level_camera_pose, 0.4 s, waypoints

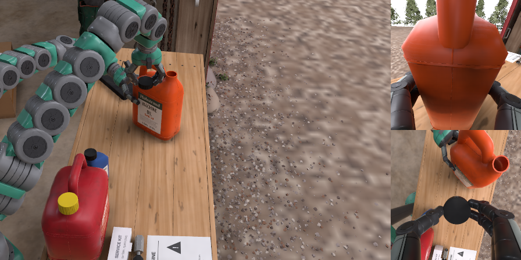R -80 798 1151, -3 98 22, 96 -3 27, 42, tips 0 -29 145, 12 30 146, -12 30 146. L -90 992 1337, 81 26 -52, -54 0 -84, 103, tips 0 57 147, 12 -63 147, -12 -62 147. Camera 1990, 7 65 75, 99 -11 0
R480699538497598522596497527042t500500500i500500500m500500500 L477748584581526448446500416103t500500500i500500500m500500500

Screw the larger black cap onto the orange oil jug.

R480696538498597523592493538028t500525492i500479494m500478493 L476748583579526445443500418088t500476500i500523502m500522502
